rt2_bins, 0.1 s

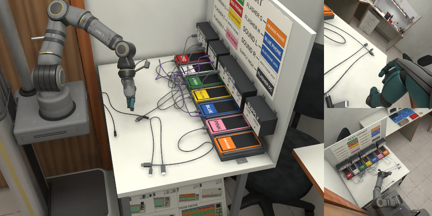R 358 -128 909, 5 -1 -100, -22 -97 0, 17, tips 14 20 90, 14 62 91, 5 36 62. Base. Camera 254 -1139 1760, 16 74 -65, 97 -22 -1

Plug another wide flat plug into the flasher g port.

0 131 117 129 125 122 109 222 128 127 128 128 129 129 128 128 128 128 128 128
